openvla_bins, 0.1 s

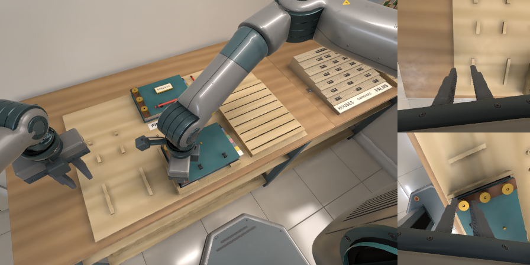R -52 122 651, -6 53 85, 4 -84 53, 31. L -316 123 580, -6 53 84, 80 -48 36, 33. Base. Camera 695, 6 -53 -84

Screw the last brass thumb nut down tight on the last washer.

128 128 128 131 109 97 61 128 128 128 128 128 128 65 128 128 128
